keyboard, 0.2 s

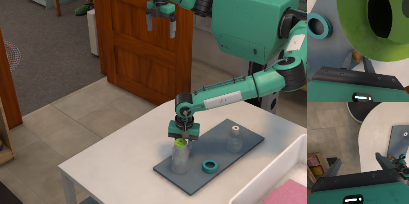R 17 707 1603, 0 100 0, 77 0 -64, 110. L 92 1033 1230, -1 100 0, -98 -1 20, 35. Base. Camera 1065, -1 55 83, 100 2 0

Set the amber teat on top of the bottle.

L> x15
